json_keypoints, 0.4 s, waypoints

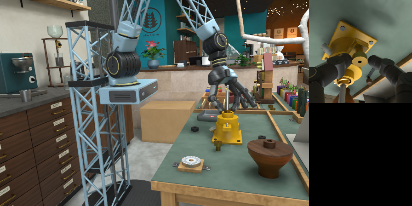R 570 -124 107, 18 -25 -95, 89 45 5, 28, tips 0 -27 176, 30 97 175, 0 24 178, -30 100 174. Camera 544 -1109 349, -28 94 -21, 96 27 -6
{"arm": {"points": [547.6, -94.1, 221.2, 548.4, -134.9, 105.9, 590.7, -113.4, 108.4], "thumb": [0.0, -27.4, 175.9], "index": [30.3, 97.3, 174.8], "middle": [0.0, 23.5, 177.9], "ring": [-30.3, 99.8, 174.4]}}

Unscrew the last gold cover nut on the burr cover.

{"arm": {"points": [578.8, -87.5, 220.2, 547.1, -116.2, 105.0, 597.3, -133.1, 107.6], "thumb": [0.0, -29.6, 174.9], "index": [30.3, 113.3, 164.8], "middle": [0.0, 26.4, 177.8], "ring": [-30.3, 115.8, 164.4]}}
